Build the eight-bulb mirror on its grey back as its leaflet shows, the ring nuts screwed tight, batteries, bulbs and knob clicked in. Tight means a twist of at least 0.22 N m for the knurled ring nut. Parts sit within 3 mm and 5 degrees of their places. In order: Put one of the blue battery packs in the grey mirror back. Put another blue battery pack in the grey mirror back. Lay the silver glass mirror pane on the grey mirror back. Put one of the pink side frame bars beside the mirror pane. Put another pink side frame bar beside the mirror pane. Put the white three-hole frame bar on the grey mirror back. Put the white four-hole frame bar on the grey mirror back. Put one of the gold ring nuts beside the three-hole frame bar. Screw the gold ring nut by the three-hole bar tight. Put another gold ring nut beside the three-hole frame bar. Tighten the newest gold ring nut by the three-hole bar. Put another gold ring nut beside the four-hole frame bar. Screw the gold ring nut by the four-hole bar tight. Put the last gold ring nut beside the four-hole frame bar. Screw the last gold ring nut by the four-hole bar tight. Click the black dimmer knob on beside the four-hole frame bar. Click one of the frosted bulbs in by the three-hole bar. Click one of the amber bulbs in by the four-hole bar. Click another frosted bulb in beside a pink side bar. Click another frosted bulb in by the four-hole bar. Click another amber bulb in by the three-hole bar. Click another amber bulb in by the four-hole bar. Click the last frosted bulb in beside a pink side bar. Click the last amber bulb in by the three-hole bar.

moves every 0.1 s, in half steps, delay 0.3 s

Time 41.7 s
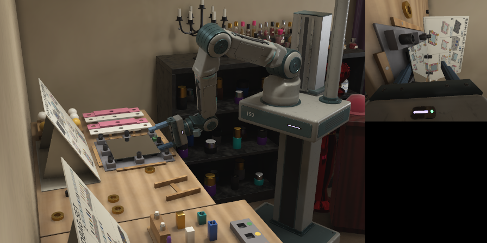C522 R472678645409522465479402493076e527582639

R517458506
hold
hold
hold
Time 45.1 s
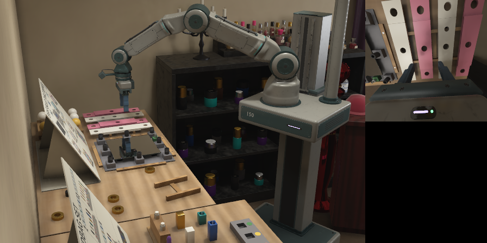C522 R438671713500600500467500595062e514573699

R496572495
R499542497
R500518500
hold
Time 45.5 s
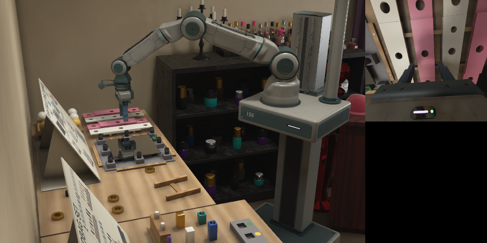C522 R437684712500600500467500595062e511579699

hold
hold
R500500500500500500460
R500500500500500500460
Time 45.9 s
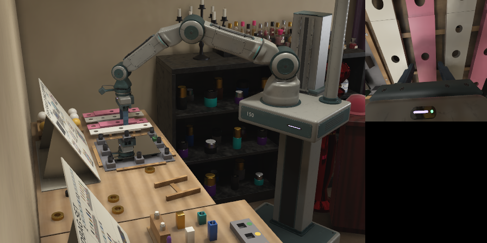C522 R437688712500600500467500595062e510583699

R500500500500500500460
R500500500500500500490
R500500500500500500490
R500500500500500500490
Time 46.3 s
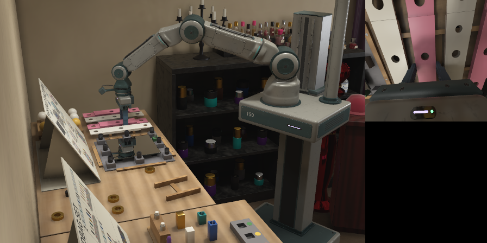C522 R437688712500600500467500595049e510583699

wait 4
R500488500
R502474497
R510454478
R520444451
R530450420
R540468400
R545486389
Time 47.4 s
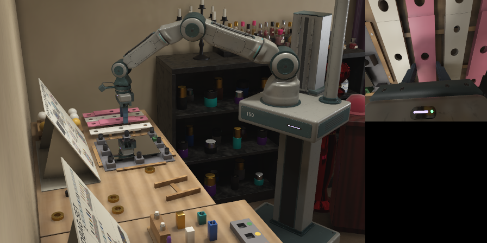C522 R437683711500600500468500595049e511579698

R544494390498500499500
R538500403
R531504422
R521504449
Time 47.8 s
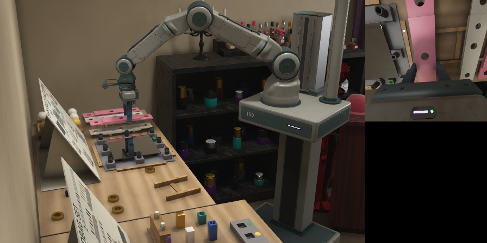C522 R445676692500600500467500595049e517568687

R513502473
hold
hold
hold
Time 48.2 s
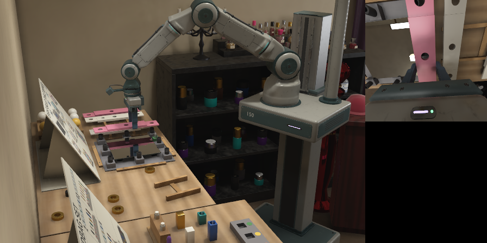C522 R451677676500600500467500595049e520564678

hold
R500502500
R498512499
R497524498
R497524498
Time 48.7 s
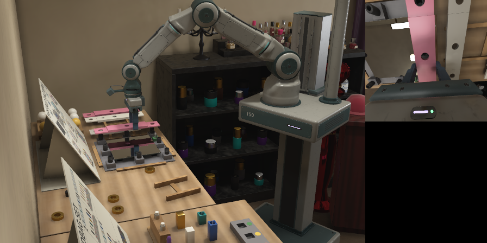C522 R452677675500600500467501595049e520564678

R498518499
R500516500
R500520500
R500520500
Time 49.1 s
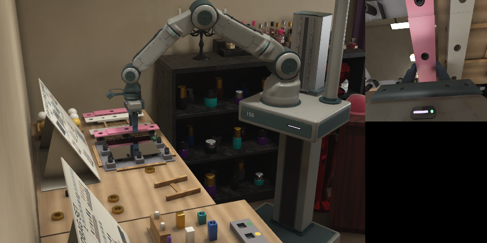C522 R451681675500600500467501595049e519566678

R500516500
R500508500
hold
hold
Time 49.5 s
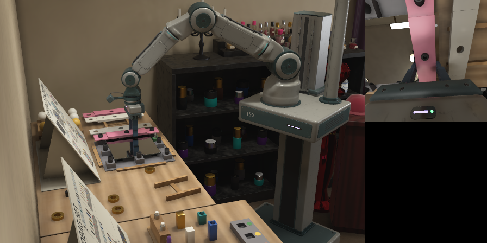C522 R451684675500600500467500595049e517568678

R500500500
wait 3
R500500500500500500511
R501502498
hold
